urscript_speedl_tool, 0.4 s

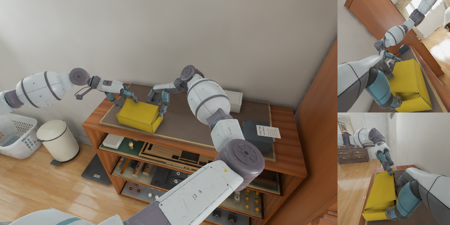R -100 631 720, -39 85 -36, -73 -5 68, 42, tips 22 16 153, 21 101 154, 9 54 91. L -238 612 753, 42 90 10, -90 41 11, 44, tips 21 -14 153, 21 -101 155, 9 -54 93. Base. Camera 715, -3 68 74, 100 5 0

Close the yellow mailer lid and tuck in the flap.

speedl(in_tool([-0.003, -0.042, -0.068, 0.00, 0.00, 0.00]), a=5) # right
rq_move(168) # right
set_thumb([0.000, 0.000, 0.000]) # right
set_index([0.000, 0.000, 0.000]) # right
set_middle([0.000, 0.000, 0.003]) # right
speedl(in_tool([0.008, 0.001, 0.010, -0.27, -0.09, -0.14]), a=5) # left
rq_move(164) # left
set_thumb([0.000, 0.000, 0.000]) # left
set_index([0.000, 0.000, 0.000]) # left
set_middle([0.000, 0.000, 0.000]) # left
set_base([0.000, 0.000, 0.000])
